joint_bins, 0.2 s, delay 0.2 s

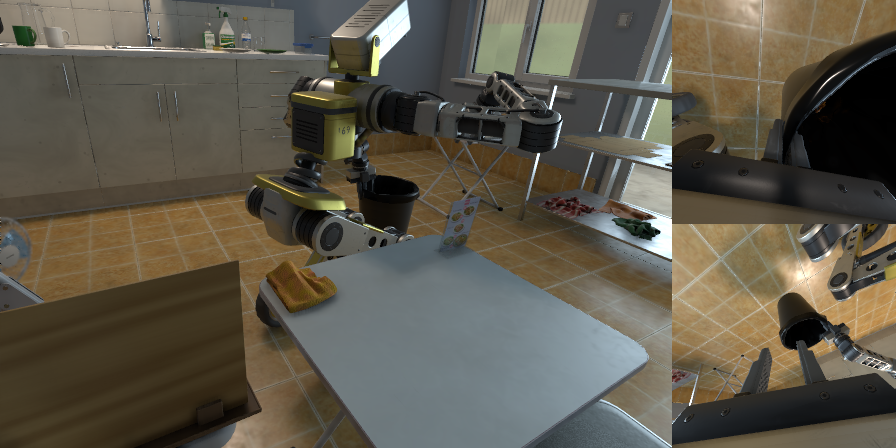R joints 86 78 -69 128 111 -75 -7, 356 -208 737, 17 48 -86, -85 51 12, 36. L joints 48 55 -86 119 48 -71 -41, 332 193 427, 12 -5 -99, 93 -35 13, 6. Torso joints 89. Base. Camera -836 -865 1012, 63 65 -41, 73 -68 4

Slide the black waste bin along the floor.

128 128 128 128 128 128 128 83 128 128 128 128 128 128 128 1 128 127 128 127
